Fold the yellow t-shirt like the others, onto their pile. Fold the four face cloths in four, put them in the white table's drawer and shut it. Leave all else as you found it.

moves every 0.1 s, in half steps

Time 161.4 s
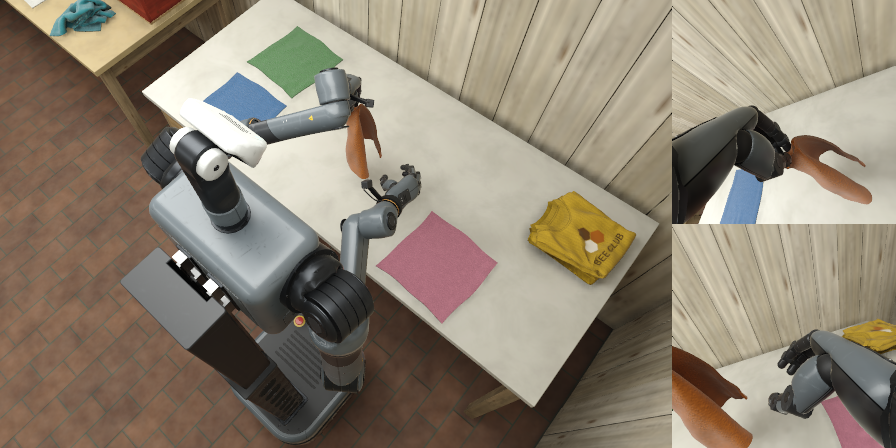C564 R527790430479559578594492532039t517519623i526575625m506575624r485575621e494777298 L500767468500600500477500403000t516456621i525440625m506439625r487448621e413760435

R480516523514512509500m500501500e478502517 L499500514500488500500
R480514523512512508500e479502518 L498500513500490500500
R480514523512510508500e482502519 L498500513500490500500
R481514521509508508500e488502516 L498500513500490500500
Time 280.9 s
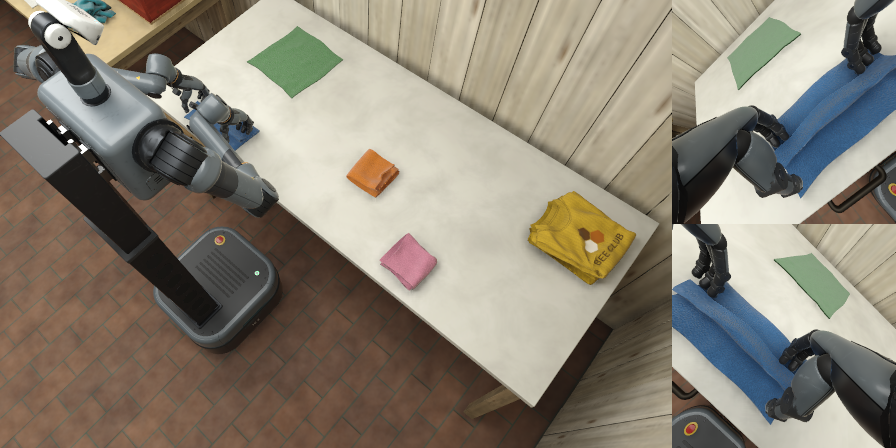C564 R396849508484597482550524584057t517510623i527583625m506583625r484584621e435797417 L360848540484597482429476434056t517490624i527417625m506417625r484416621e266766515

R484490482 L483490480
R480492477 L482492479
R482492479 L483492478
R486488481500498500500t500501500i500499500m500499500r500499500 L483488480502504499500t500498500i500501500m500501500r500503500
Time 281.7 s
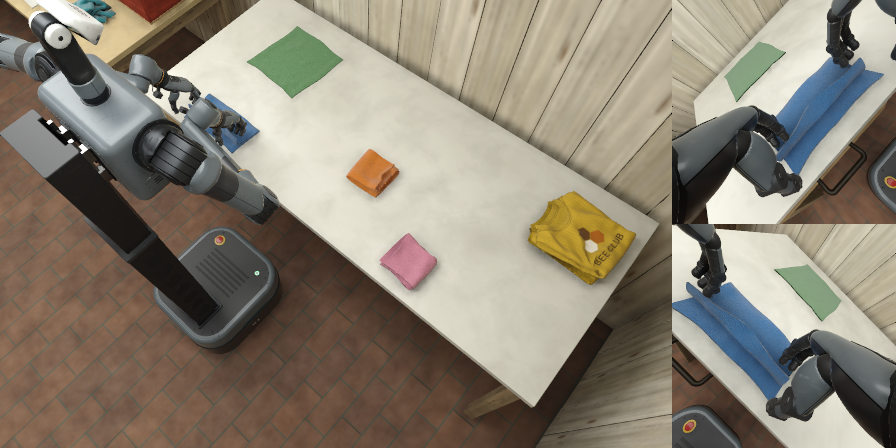C564 R393841501488598486548518586053t517513623i527581625m506582625r484580621e436797411 L354842534488598487417483447052t517488624i527419625m506418625r484420621e259754513

R520474483509496495500t500504500i500497500r500495500 L496484498504530489500t500495500i500503500r500505500
R525478483506498495500t501509500i500495500m500496500r500496500 L498492501504534489500t500499500i500501500m500501500r500499500
R535482488506498495500t500501500i500499500m500499500r500500499e527484479 L502498509505536490500m500501500
R542486493505498496500t500506500i500496500m500497500r500500499 L506500513503536492500r500499500
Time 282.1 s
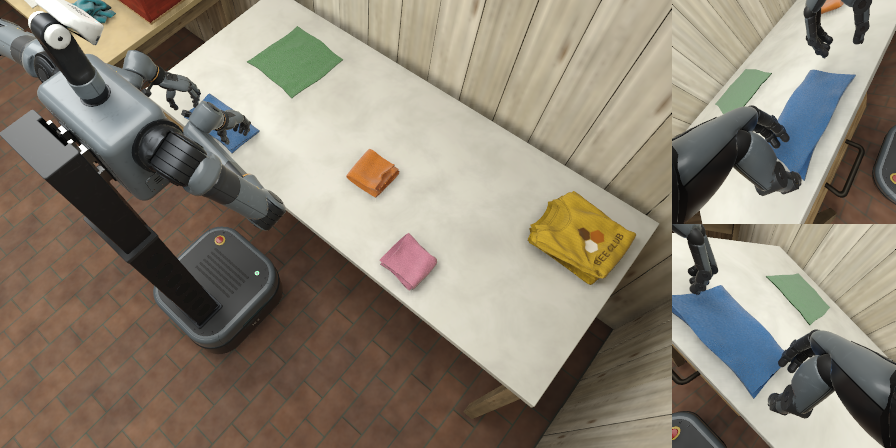C564 R400837498493599491547511588045t517518624i526578625m506579625r485577621e441795406 L354840535493600493405491469049t517486624i527420625m506420625r484421621e259744517

R553488497503498497500t500498500i500499500r500501500 L512500516502538493500i500501500m500502500
R561488500503498497500t499500500i500498500m500497500r500498500 L513500521502538493500i500501500m500501500r500501500
R566488503505498496500t500502500i500498500m500499500 L515498524503536492500t500496500i500502500m500501500
R571490505505498496500t500501500m500497500r500498500 L515498524503536492500t500498500m500502500r500501500
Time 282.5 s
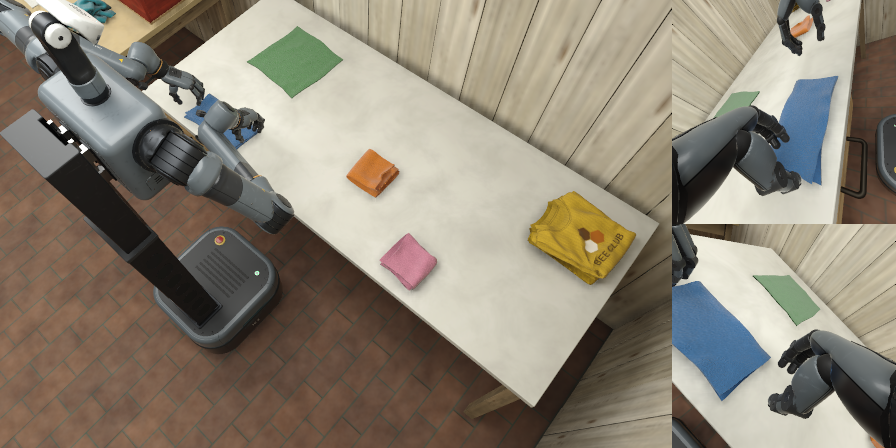C564 R413834499495600494546508588041t517519624i526576625m506577625r485576621e447790401 L357840540497600496400497497046t517484624i526422625m506421625r485421621e265736526

R573490505505498496500t500503500m500499500r500498500 L513500524503536492500t500496500i500502500r500501500
R572492506505498496500t501508499i500496500m500497500r500497500e532470482 L514500522502534493500t500499500r500502500
R569496506t500501500i500499500m500499500r500498500e529470485 L513500518502534493500
R566498506502500496500t500505499i500496499m500497499r500498500e525474486 L513498512502534493500t500501500r500501500
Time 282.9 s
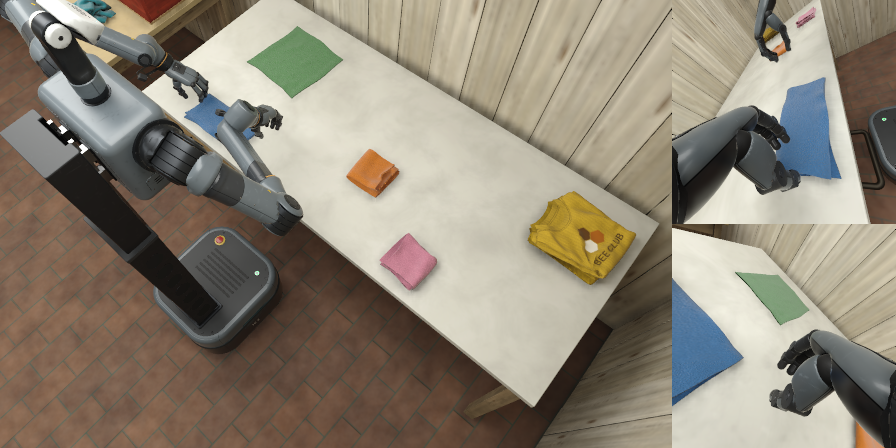C564 R428833500497600496545505589034t517523623i526573625m506574625r485574621e454784396 L360841544502600499403503522043t517483624i526423625m506423625r485423621e273732534

R563498506503500497500t499497500i500499500m500498500 L511500509500530494500e519510515
R563498506t500498500m500498500 L509502508499528496500
R562500507502498499500t500501500i500499500m500500501 L508506506497524497500
R560500508502498499500t500500501i500500501m500499500r500499500 L508510506497524497500
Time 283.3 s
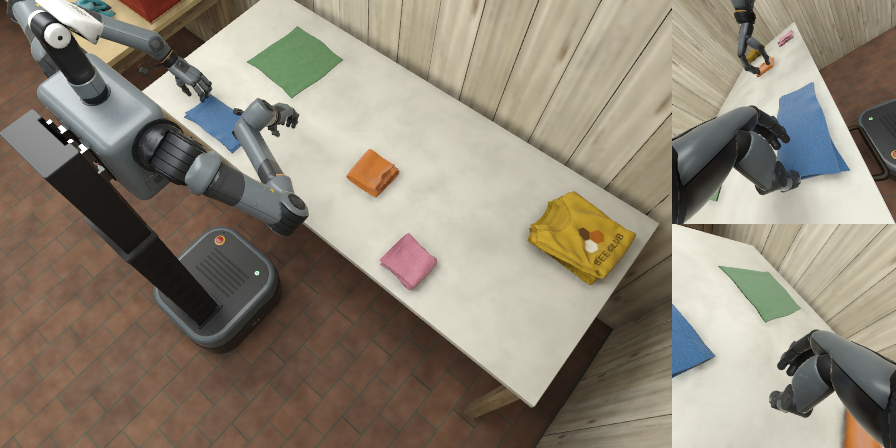C564 R442833502499600497544503590033t517523623i526571624m506573625r485573621e458779394 L362841546505600497409506541044t517483624i526423625m506423625r485423621e276735536

R560500508t500503500i500499500 L508512506497522497500
R556500510502500499500t500499500i500501500 L508512506497520497500
R555498511503500497500t500499500i500499500m500499500 L507514505499518498500
R553498509t500499500r500499500 L507514505499518498500
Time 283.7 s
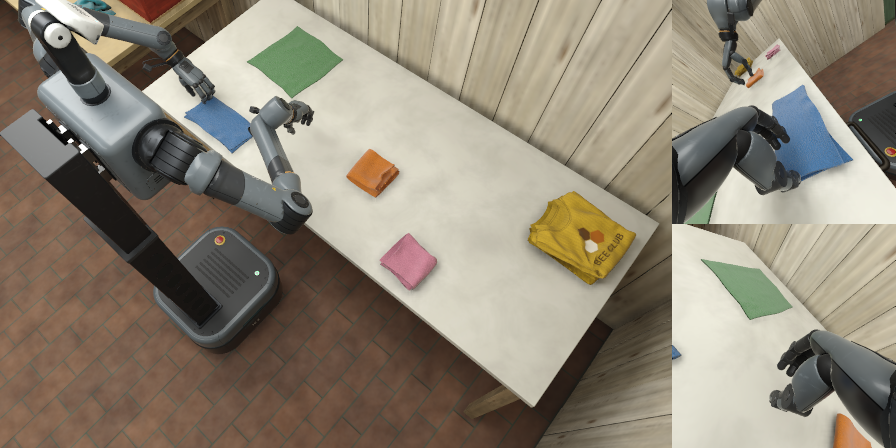C564 R454833504500600499544501590033t517523623i526571625m506572624r485572621e461776394 L364844547507600495416508554044t517483624i526423625m506423625r485423621e279742538

R550498509503500500500 L505512503499518498500
R546500507 L504512502500516497500
R542500509m500499500 L504512502500514497500
R536498508502500499500 L503510500499512498500
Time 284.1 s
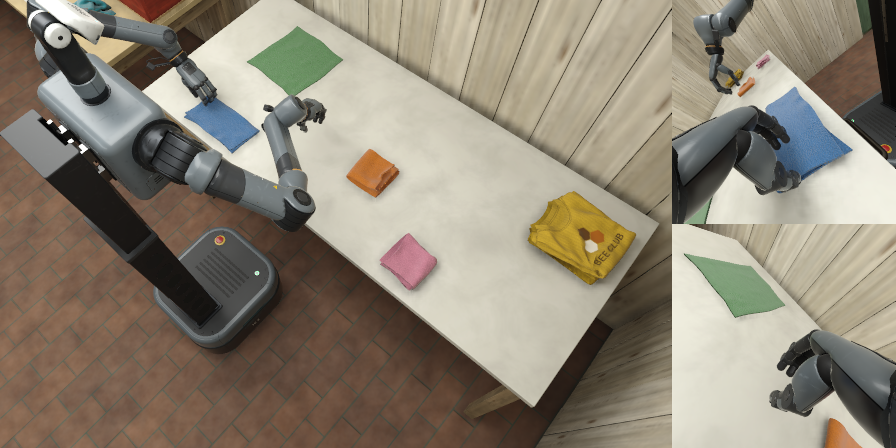C564 R464833506499600500544501590032t517523623i526571625m506571625r485571621e463773394 L365847548508599494423510564044t517483624i526423625m506423625r485423621e281747539

R522498504 L501506502
hold
hold
hold
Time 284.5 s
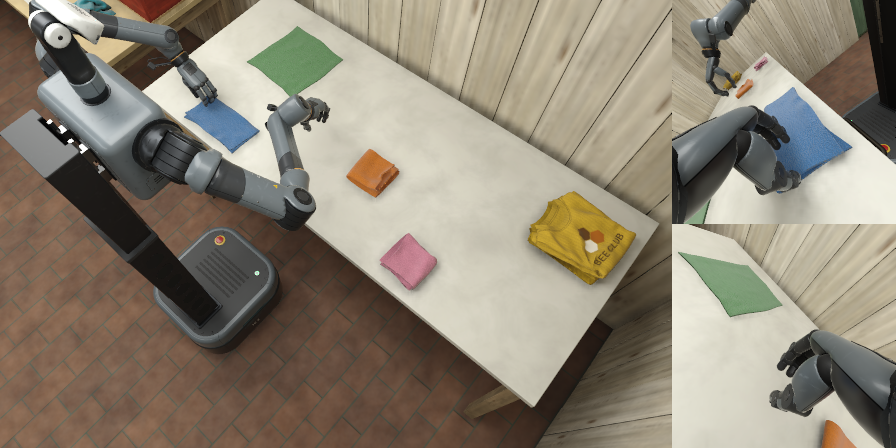C564 R466833506500600500544500590032t517523623i526571625m506570624r485571621e463772395 L365847548508599493425511565044t517483624i526423625m506423625r485423621e282748539

hold
L495502494
L488506486
L487512485500502500500
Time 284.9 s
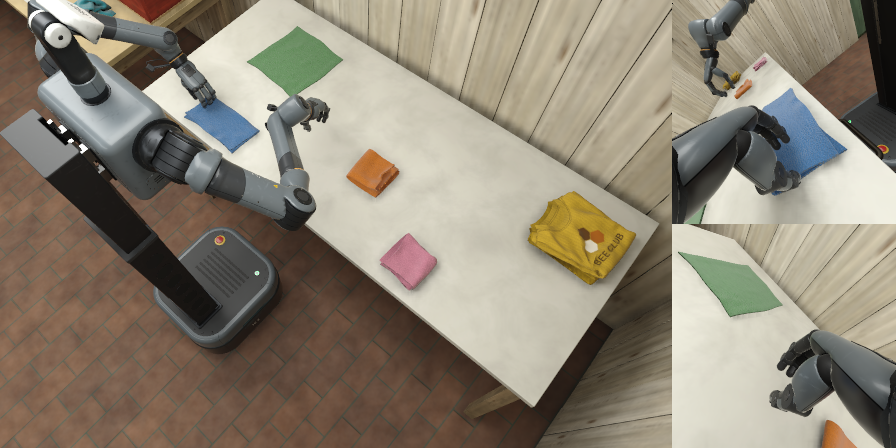C564 R466833506500600500544500590032t517523623i526571625m506570624r485571621e463773394 L364848546508599493425510565044t517483624i526423625m506423625r485423621e281748538

L490516488
L494520490
L496520495
L499512498
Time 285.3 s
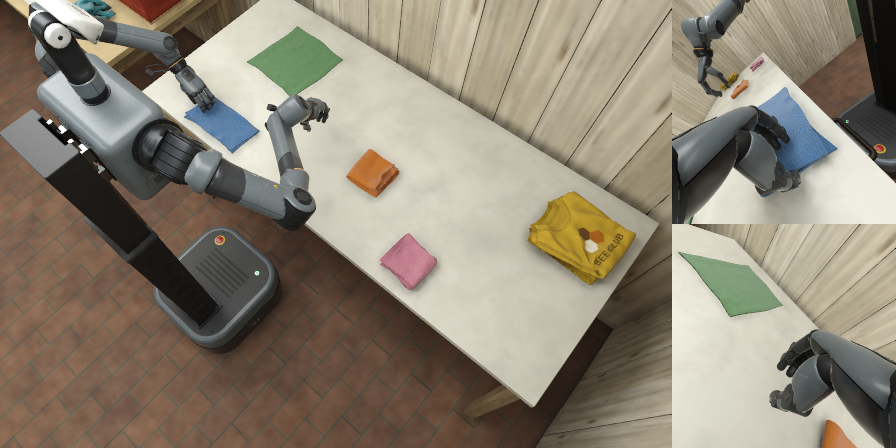C564 R465833506500600500544500590032t517523623i526571625m506570624r485571621e463773394 L362852544508599493425511565044t517483624i526423625m506423625r485423621e281750538

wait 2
L500500500
L500502500
L500504500
L500506500
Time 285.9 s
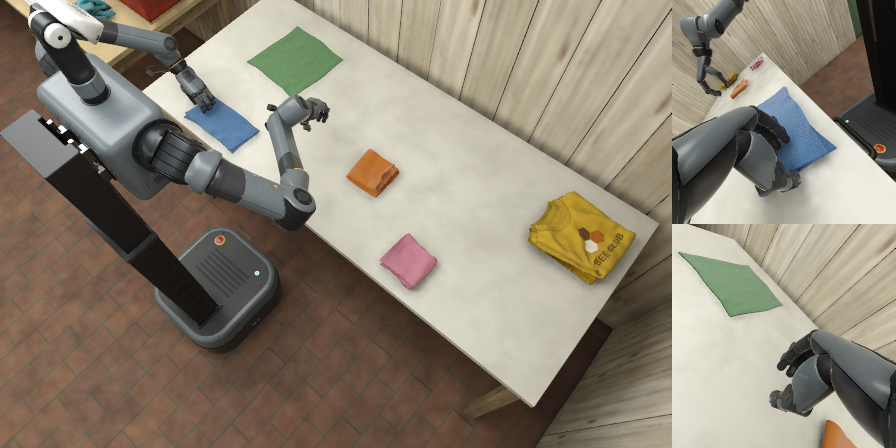C564 R465833506500600500544500590032t517523623i526571625m506570624r485571621e463773394 L362853544508599493425511565044t517483624i526423625m506423625r485423621e282750538

L502506499
L502506499
L500506500
L500504500501500502500
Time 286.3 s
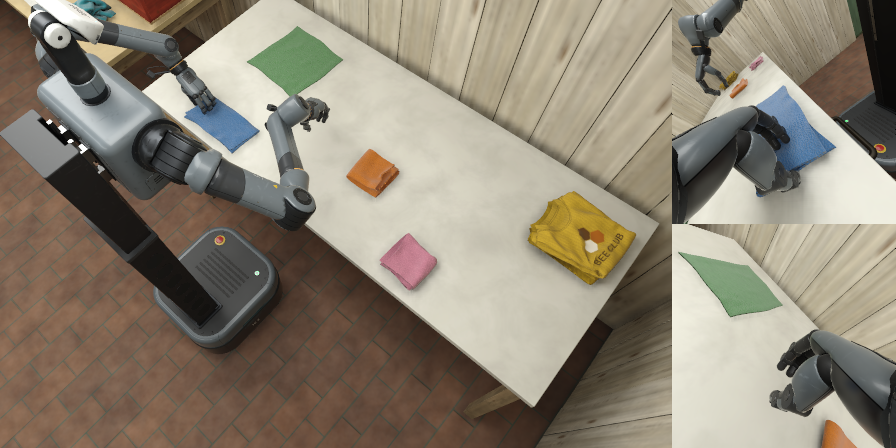C564 R465833506500600500544500590032t517523623i526571625m506570624r485571621e463772395 L362854544508599493425511565043t517483624i526423625m506423625r485423621e282751538

L500506500504500505500
L500504500505500506500
L500504500504500505500
hold
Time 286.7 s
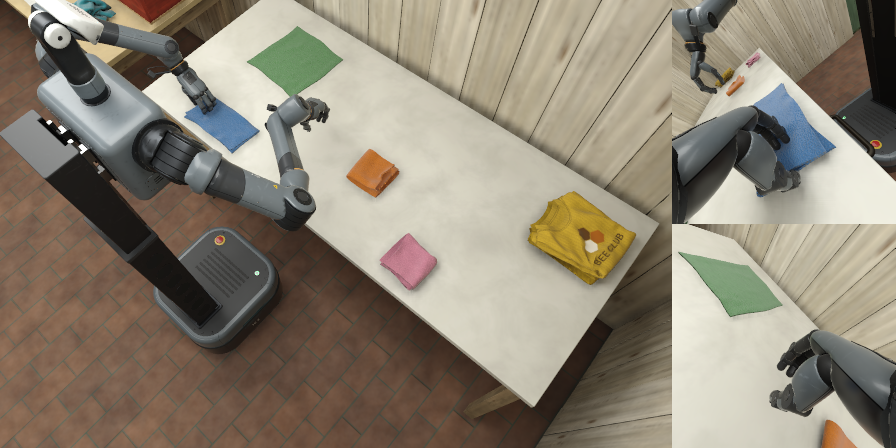C564 R465833506500600500544500590032t517523623i526571625m506570624r485571621e463773395 L362854544505600496425506566043t517483624i526423625m506423625r485423621e282750538

hold
hold
L500506500t500496500i500502500m500501500r500505500
L502506499t500487498i499507499m500504499r501506500
L503504497t502475495i499513498m500507499
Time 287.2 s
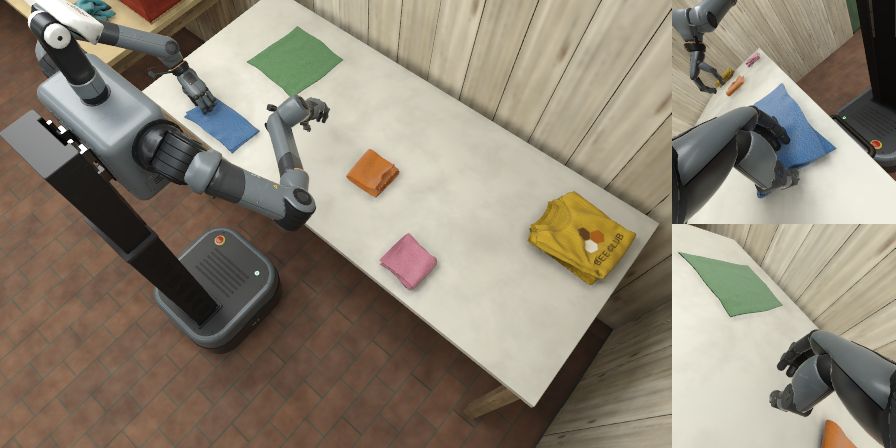C564 R465833506500600500544500590032t517523623i526571625m506570624r485571621e463773395 L363854544505600496425507566038t517480623i526425624m506425624r485426621e282751538

Lt503465488i498520495m500511497r500504500
L502506499t503470488i498520495m500512498r500505500
L502506499t502484493m500510498r501506500
L500504497501500502500t501490496i499512497r501506500
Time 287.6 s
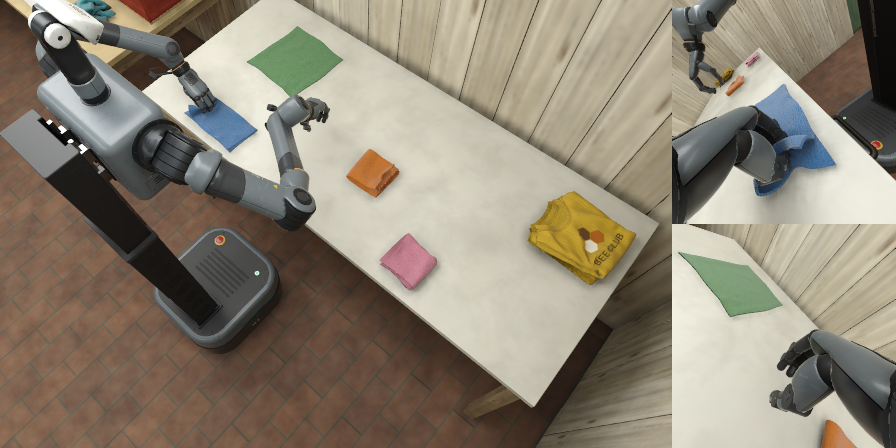C564 R465833506500600500544500590032t517523623i526571625m506570624r485571621e463773394 L364854543505600496425506566003t518455617i525437623m506434623r486433621e283751538

L500504497t501493498i499511497m500507499r500505500
L503506497t501490497i499512497m500507499r500504500
L503506497t501490497m500507499r500504500
L505506496t502484493i499516495m500509498r500504500
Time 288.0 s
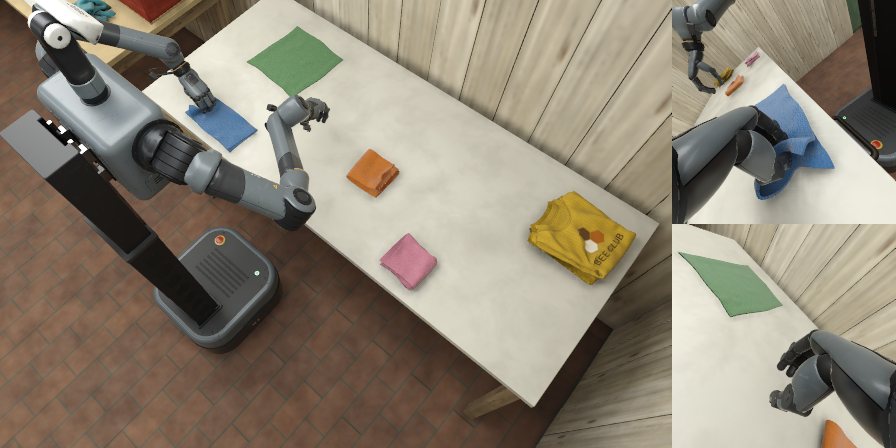C564 R465833506500600500544500590032t517523623i526571625m506570624r485571621e463772395 L364854543504600496425506566002t518456618i525438624m506436623r486438621e283751538

L503506495m500509497
L503506495t503480490i499518493m500510496r500503500
L503506495t503479490i498519493
L503506495m500510496
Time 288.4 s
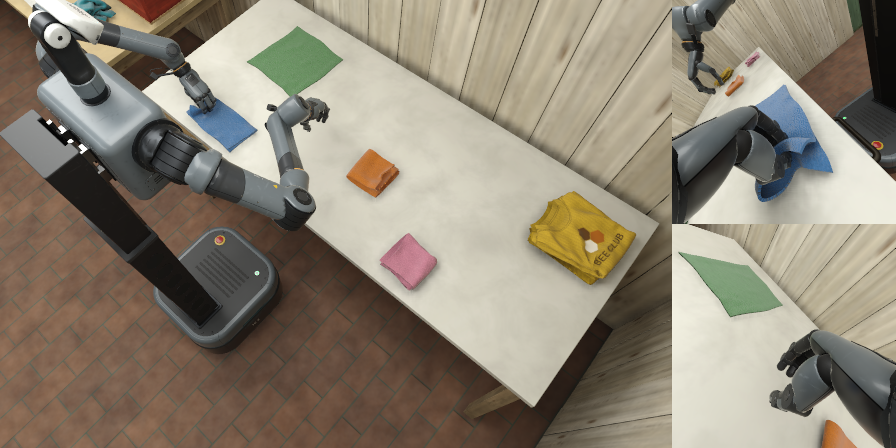C564 R465833506500600500544500590032t517523623i526571625m506570624r485571621e463773395 L365854542504600496425506566001t518456619i525438624m506437623r486441621e283751538

L503506495t503479489m500511496r500501500
Lt503478489i498520492r500502500
L502506499
Lm500511496
Li498521492
hold
Lt503477488i498521491m500512495
Li498521491r500501500
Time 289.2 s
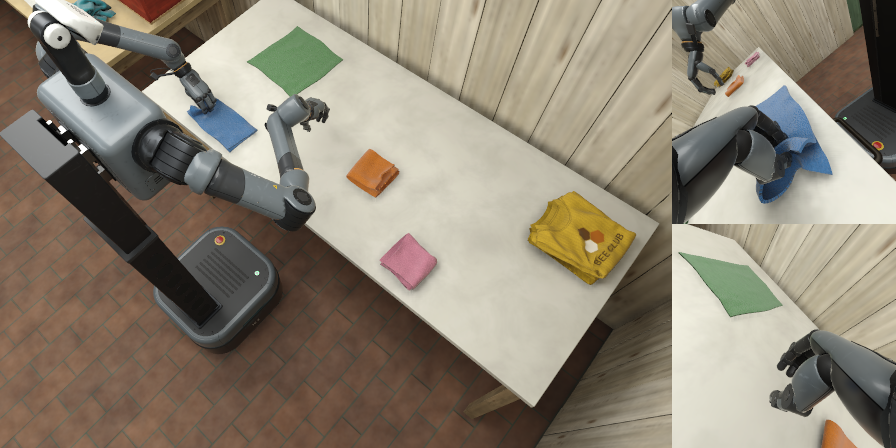C564 R465833506500600500544500590032t517523623i526571625m506570624r485571621e463773395 L365854542504600496425506566001t518456619i525439625m506438624r487443621e283751538

Lt503476488
hold
L502494499501500502500
L505484496504498505500i498522491
L508474491507498508500r500501499
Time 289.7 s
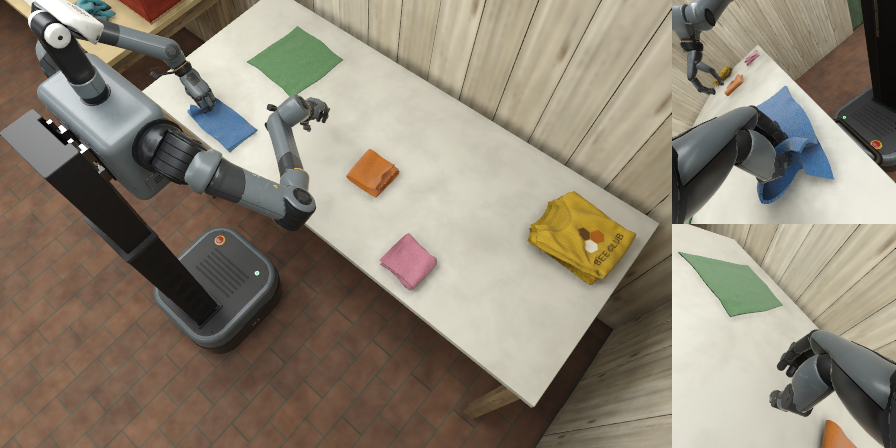C564 R465833506500600500544500590032t517523623i526571625m506570624r485571621e463773394 L366852541502600498424503565001t518456620i525438625m506438625r487444621e283749539

L511462488508498509500t503476487m500513495
L515454487508500509500r500501500
L517454483508500509500t503475487
L518458484508500509500i498523490r500501500
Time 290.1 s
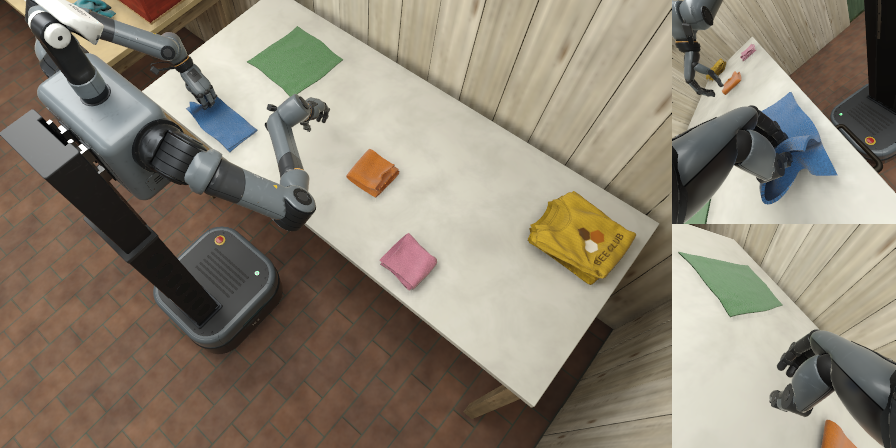C564 R466833506500600500544500590032t517523623i526571625m506570624r485571621e463772394 L369842538495600504424494565001t518456620i525438625m506439625r487445621e282743540

L518466484507500508500m500513494
L513478491505500506500r500501500
L505492496i498524490
hold
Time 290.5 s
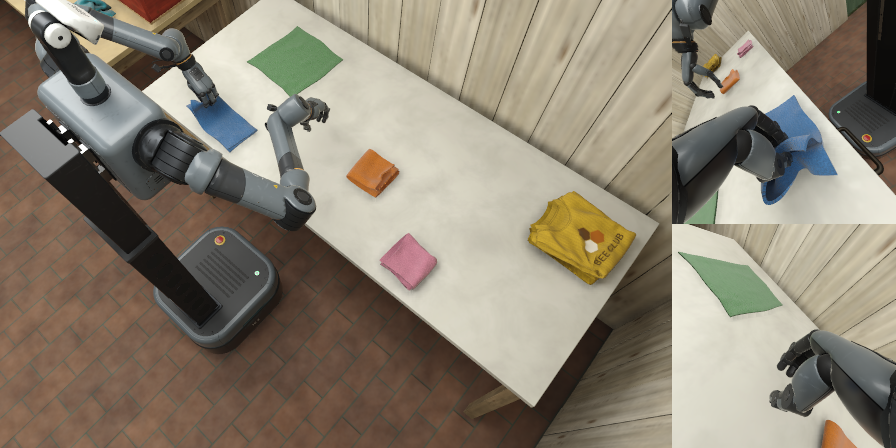C564 R466833506500600500544500590032t517523623i526571625m506570624r485571621e463773394 L371838537492599507425489565001t518456620i525438625m506439625r487445621e283742541

hold
L500500500t503474486
Lr500501500
L505494496501502502500
L512482490503502503500
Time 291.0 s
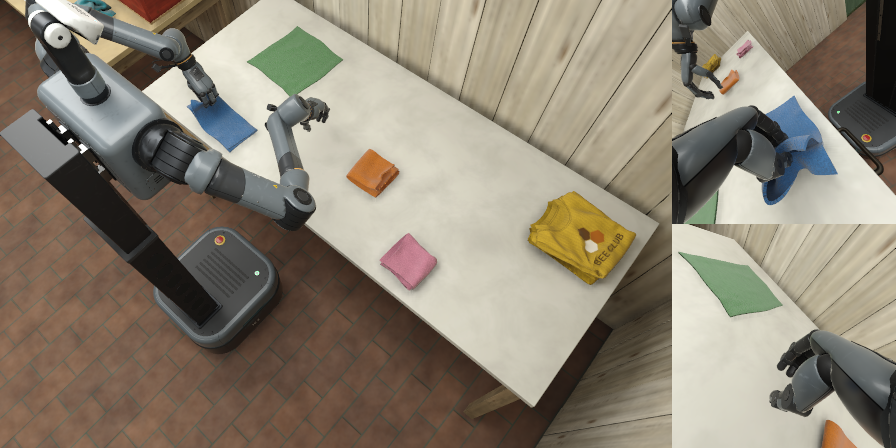C564 R465833506500600500544500590032t517523623i526571625m506570624r485571621e463773394 L371837536491599508425488565001t518456620i525438625m506439625r487446621e283742541

L520474483505502506500
L524472479507500508500
L529474475508500509500
L532478470509502511500
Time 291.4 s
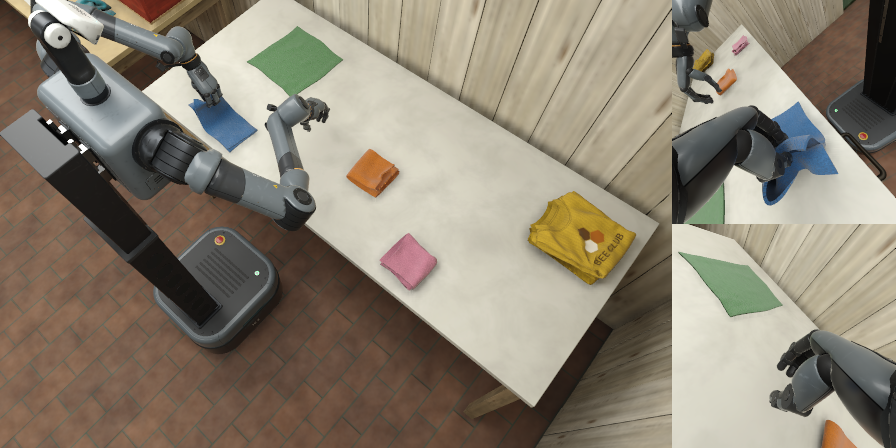C564 R465833506500600500544500590032t517523623i526571625m506570624r485571621e463773395 L377832531485598513426480565001t518456620i525438625m506439625r487446621e286742542

L536484469510502512500
L539492466510500512500m500513494
L541502465512500514500e556536515
L539512463512500514500
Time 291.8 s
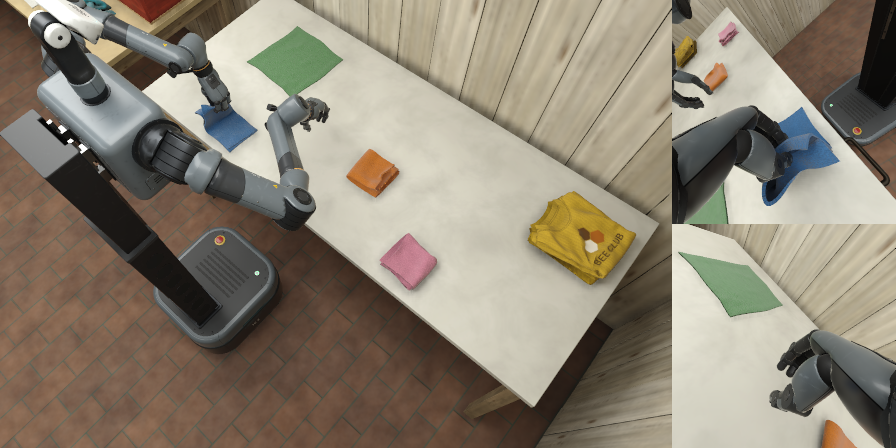C564 R465833506500600500544500590032t517523623i526571625m506570624r485571621e463773395 L384831524476595521429468563001t518456620i525438625m506439625r487446621e295749545

L539520466512500514500m500513494
L535530467510502512500
L530538471510502512500
L526544475510500512500
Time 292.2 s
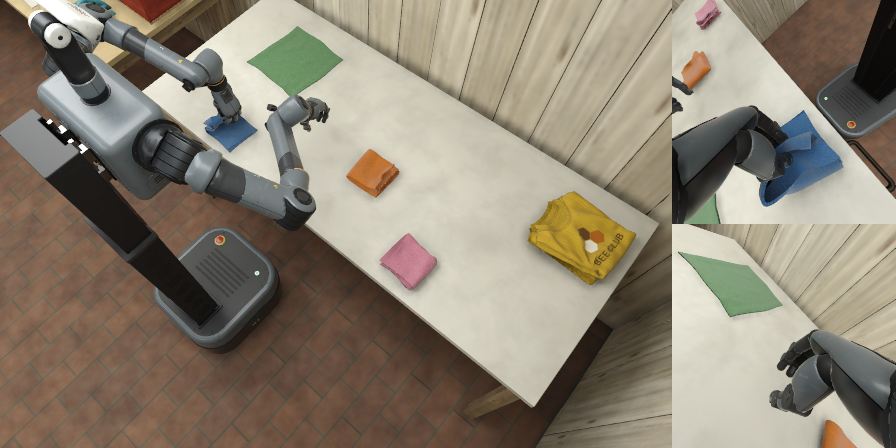C564 R466833506500600500544500590032t517523623i526571625m506570624r485571621e463772395 L391838518467590529433456560001t518456620i525439625m506439625r487446621e309759546

L523544480509500511500
L518542484509502511500
L512540487509502508500
L509536489508500506500
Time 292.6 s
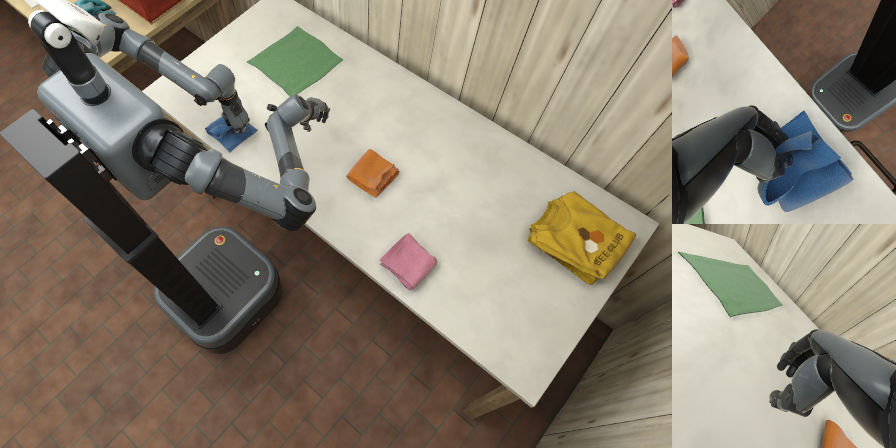C564 R466833506500600500544500590032t517523623i526571625m506570624r485571621e463772395 L395846515461585535437447557001t518456620i525439625m506440625r487446621e319766543

L505526493504500505500
L502512499
L500504500500500500500
hold
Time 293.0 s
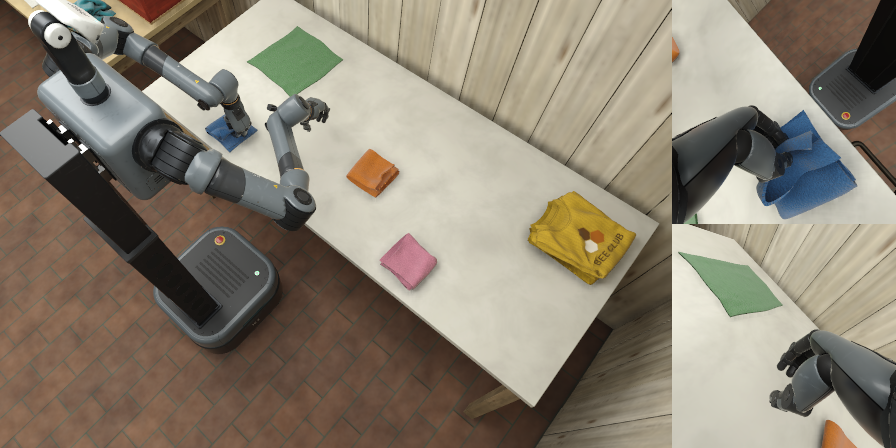C564 R465833506500600500544500590032t517523623i526571625m506570624r485571621e463772395 L395849515459584536438446556001t518456621i525439625m506440625r487446621e322768542

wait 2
Lt503477488i498521491m500511495r500499500
Lt501493496i499509496m500503497r499492500
Lt499513502i500496499m500493499r499486500
Lt498520503i501491500m500490500r499488500
Lt498523503i501489500m500490500r499491500
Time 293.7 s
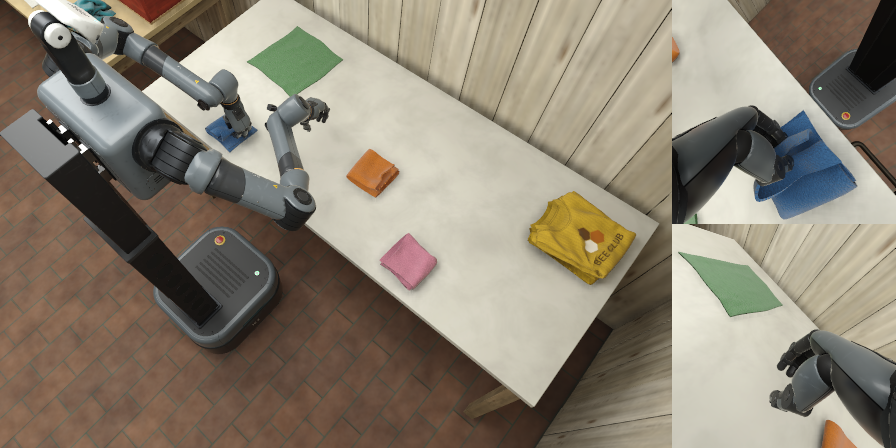C564 R465833506500600500544500590032t517523623i526571625m506570624r485571621e463772395 L395849515459584536438446556014t518465622i525436624m506434624r486435621e321768542

Lt499514502i501492501m500494501r499494500
Lt500505500i500498500m500498500
Lt500499500
L498496501497500497500t500491500i500505500m500505500r501506500
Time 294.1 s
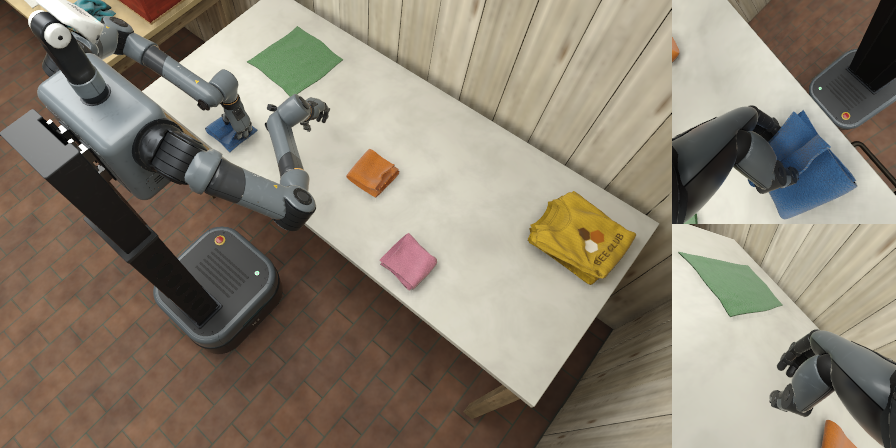C564 R466833506500600500544500590032t517523623i526571625m506570624r485571621e463772395 L395849515459584536438446556033t517478623i526429625m506429625r485429621e321768542

L495490504492500491500t500494500r501506500
L492488507487500485500t500504500i500496500m500496500r500496500
L491486508483500480500
L489488509480500477500t500506500i500495500m500495500
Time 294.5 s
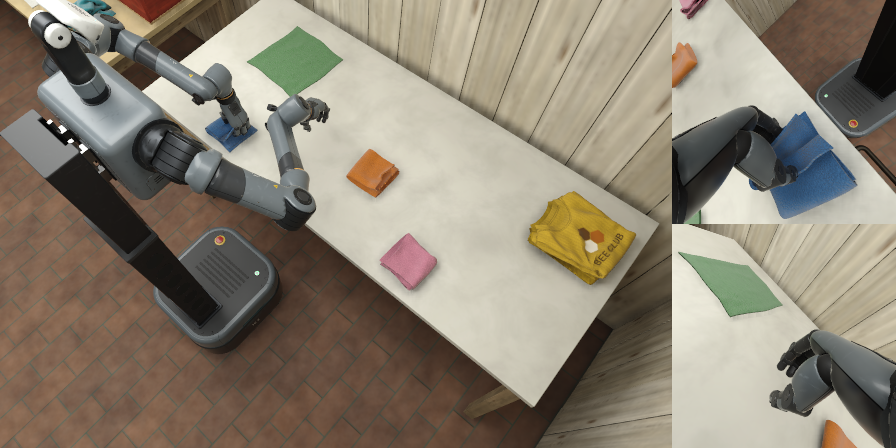C564 R466833506500600500544500590032t517523623i526571625m506570624r485571621e463772394 L394847515468590528433457561033t517478624i526428625m506428625r485429621e314766543

L488492510478500474500t500508500i501493500m500493500r499492500
L485496513476500473500t500504500i500496500m500496500r500496500
L485498516475500471500t500509500i501492500m500492500r499492500
L485498513474500473500t500503500i500498500m500498500r500498500
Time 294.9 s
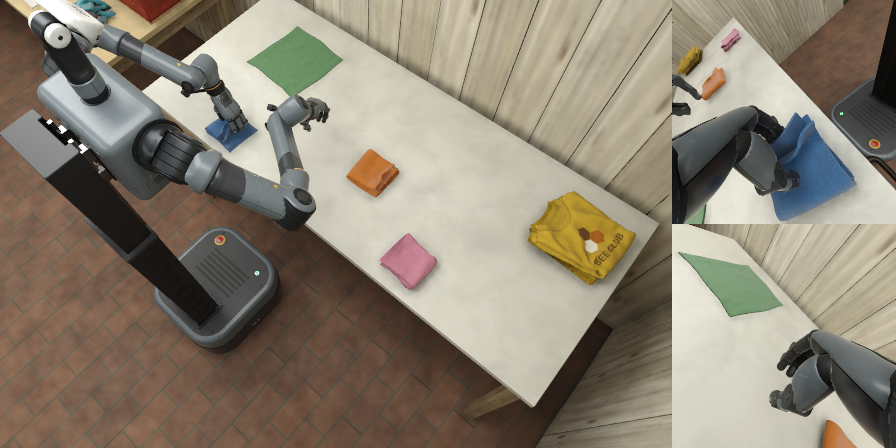C564 R466833506500600500544500590032t517523623i526571625m506570624r485571621e463772394 L392846518487598512427483566046t516484624i526422625m506421625r485422621e301761543

L488500510474500473500t500506500i501495500m500495500r499495500
L491504508478498474500
L494508508479498476500
L494510505482500479500
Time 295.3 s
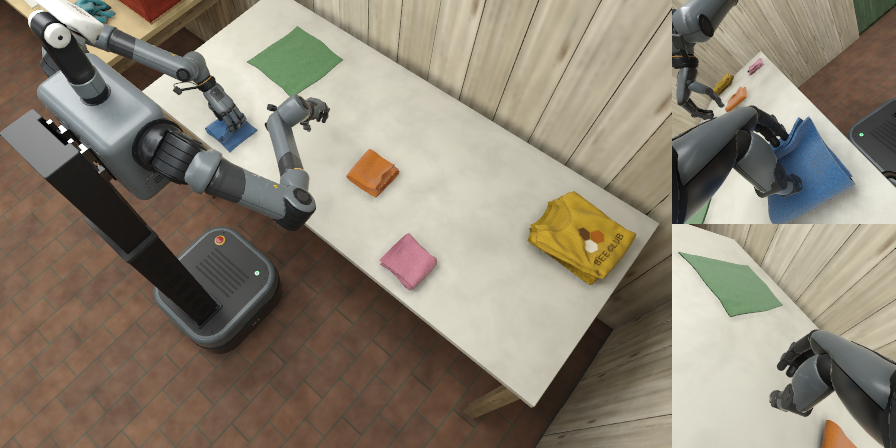C564 R465833506500600500544500590032t517523623i526571625m506570624r485571621e463772394 L391846519506600494426509566056t516490624i527417625m506417625r484417621e293758541

L495510504484500482500i500499500
L497508503490500488500
hold
hold
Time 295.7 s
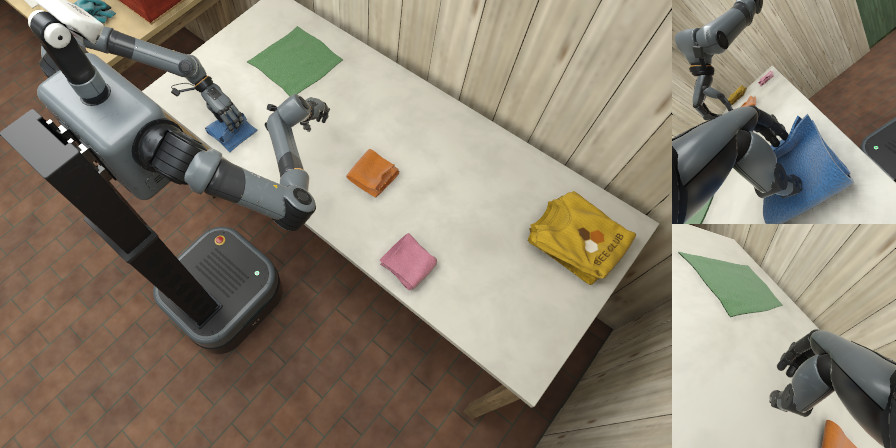C564 R465833506500600500544500590032t517523623i526571625m506570624r485571621e463772394 L390848519516598486427521565057t516490624i527417625m506417625r484417621e291760540

L502500499
hold
hold
hold
hold
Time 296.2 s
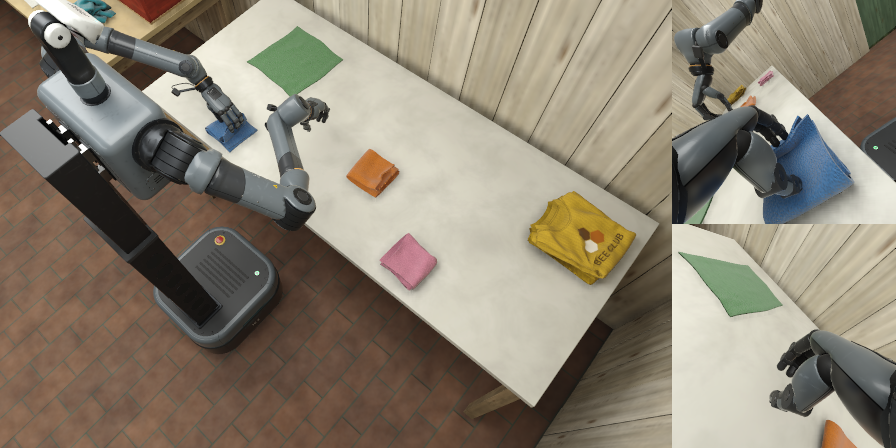C564 R465833506500600500544500590032t517523623i526571625m506570624r485571621e463772394 L391848519515598487427520565057t516490624i527417625m506417625r484417621e292760540

L509496492e510498505
L520494483e517500507
L529494475497502500500e521508506
L533494471
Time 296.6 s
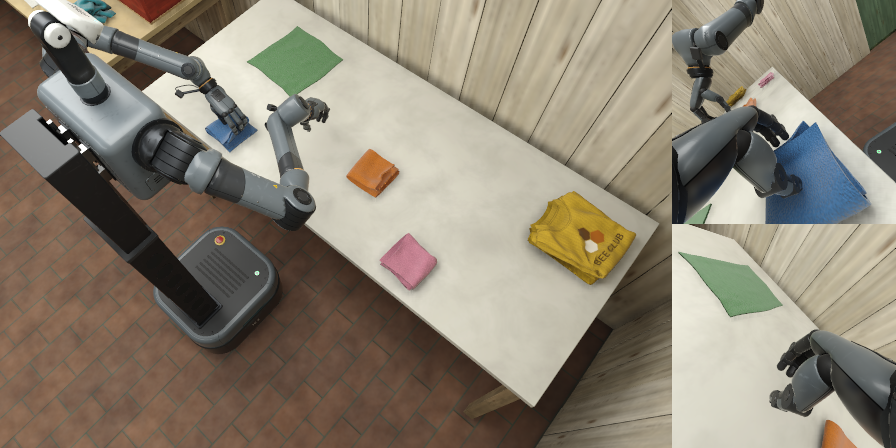C564 R465833506500600500544500590032t517523623i526571625m506570624r485571621e463772395 L395847515515598485428521566057t516490624i527417625m506417625r484417621e295760541

L536498466500500500500
L541498462t501499500r500502500
L545498458501500502500t501495500i500502500m500501500r500506500
L547496459503500503500t500497500m500502500r500502500
